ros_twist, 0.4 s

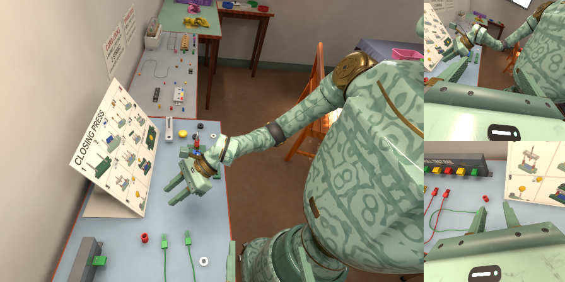R 550 -55 138, 69 28 -67, 37 -93 0, 37. L 358 172 315, -14 -97 -18, -99 12 10, 110. Base. Camera 503 326 738, -10 -71 -70, -99 4 10

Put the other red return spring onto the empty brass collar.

right_twist: {linear: {x: 0.134, y: 0.137, z: -0.107}, angular: {x: 0.00, y: -0.04, z: 0.25}}
right_gripper: {position: 0.037}
left_twist: {linear: {x: 0.000, y: 0.000, z: -0.001}, angular: {x: 0.00, y: 0.00, z: 0.00}}
left_gripper: {position: 0.110}
cmd_vel: {linear: {x: 0.000, y: 0.000}, angular: {z: 0.000}}
